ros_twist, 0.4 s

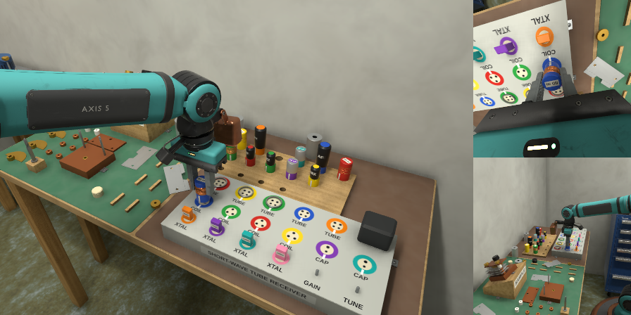R 528 -23 92, 1 0 -100, -30 95 0, 31. Camera 187 -498 598, 55 58 -59, 72 -69 -1

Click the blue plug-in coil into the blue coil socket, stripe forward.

twist: {linear: {x: -0.002, y: 0.000, z: -0.045}, angular: {x: 0.00, y: 0.01, z: -0.01}}
gripper: {position: 0.000}
